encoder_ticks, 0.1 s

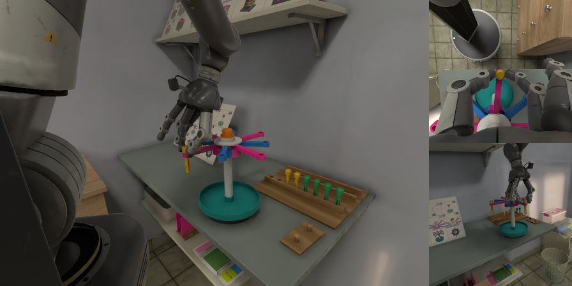R joints 74 13 40 114 -21 89 -92, 378 -176 249, -15 37 -92, 86 51 6, 18, tips 0 -22 175, 30 95 176, 0 19 178, -30 95 176. Torso joints 696. Base. Camera -177 -198 444, 94 -9 -33, -11 -99 -4
2885,2199,2503,3349,1804,3064,996,18,0,-22,175,30,95,176,0,19,178,-30,95,176,696,0,0,2048

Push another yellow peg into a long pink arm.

2887,2192,2503,3341,1800,3081,987,24,0,-26,174,30,95,176,0,22,177,-30,95,177,696,0,0,2048
